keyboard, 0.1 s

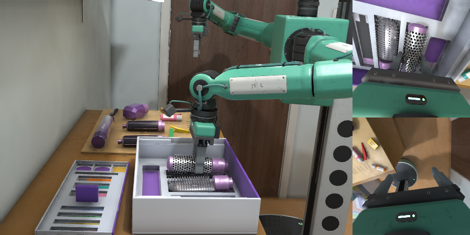R 101 206 1762, 0 100 0, 12 0 99, 110. L 73 398 947, -5 100 -1, -8 1 100, 48. Base. Camera 448, 1 28 96, 100 -5 0

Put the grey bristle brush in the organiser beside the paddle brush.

L> d1 f1 x8
